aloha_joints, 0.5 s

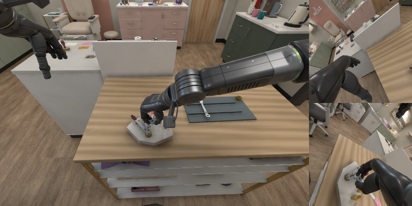R joints 120 37 -119 123 77 -37 32, 405 -44 117, 8 -5 -100, 50 87 -1, 11, tips 15 33 124, 24 60 125, 6 60 125, -10 42 56, -22 42 51. L joints 107 51 -70 102 -103 96 -132, 500 239 319, 0 0 -100, -100 0 0, 96, tips 15 12 123, 21 -106 124, 4 -106 125, -13 -107 122, -28 -104 102. Torso joints 284. Camera 99 -9 517, 71 -10 -70, -13 -99 1
[1.875, 0.884, -1.214, 1.780, -1.799, 1.670, -2.302, 1.00, 0.015, 0.012, 0.123, 0.021, -0.106, 0.124, 0.004, -0.106, 0.125, -0.013, -0.107, 0.122, -0.028, -0.104, 0.102, 2.096, 0.646, -2.082, 2.144, 1.352, -0.648, 0.557, 0.12, 0.015, 0.033, 0.124, 0.024, 0.060, 0.125, 0.006, 0.060, 0.125, -0.010, 0.042, 0.056, -0.022, 0.042, 0.051, 0.284]

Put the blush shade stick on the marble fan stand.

[1.875, 0.885, -1.214, 1.781, -1.798, 1.670, -2.301, 1.00, 0.015, 0.012, 0.123, 0.021, -0.106, 0.124, 0.004, -0.106, 0.125, -0.013, -0.107, 0.122, -0.028, -0.104, 0.102, 2.048, 0.587, -2.064, 2.144, 1.244, -0.665, 0.685, 0.00, 0.016, 0.048, 0.119, 0.022, 0.051, 0.122, 0.006, 0.051, 0.121, -0.011, 0.042, 0.056, -0.021, 0.041, 0.051, 0.284]
